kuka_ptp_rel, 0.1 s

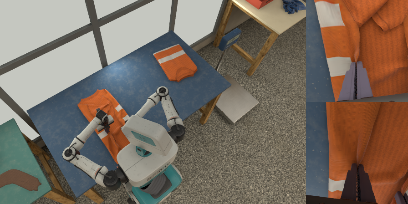R joints 86 24 -91 129 -112 95 -76, 363 -56 34, 31 0 -95, -1 100 0, 3. L joints 82 26 -82 100 -96 96 74, 438 77 32, 0 0 -100, 1 -100 0, 3. Torso joints 277. Base. Camera -280 251 1684, 38 -32 -87, -60 -80 3

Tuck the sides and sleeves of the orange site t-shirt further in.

R: PTP_REL {A1 -0.18, A2 -0.48, A3 -0.20, A4 -0.38, A5 -0.29, A6 -0.07, A7 0.14}
R: GRIP(0.0)
L: PTP_REL {A1 -0.14, A2 -0.35, A3 -0.13, A4 -0.26, A5 -0.20, A6 -0.15, A7 0.09}
L: GRIP(0.0)
